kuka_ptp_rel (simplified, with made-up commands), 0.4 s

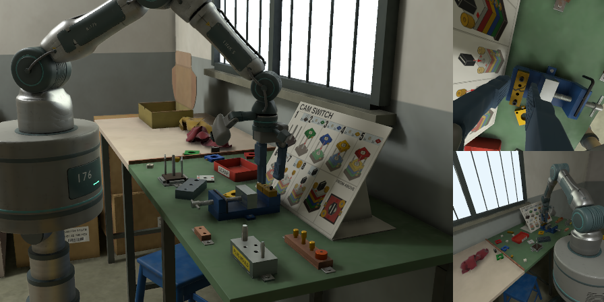R joints -11 52 84 0 44 -123, 657 118 96, 0 0 -100, -72 -70 0, 33. Torso joints 246. Base. Camera 1056 -1119 509, -37 90 -25, 92 38 1

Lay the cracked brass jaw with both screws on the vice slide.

PTP_REL {A1 -0.91, A2 2.31, A3 0.71, A4 0.37, A5 -2.95, A6 0.64}
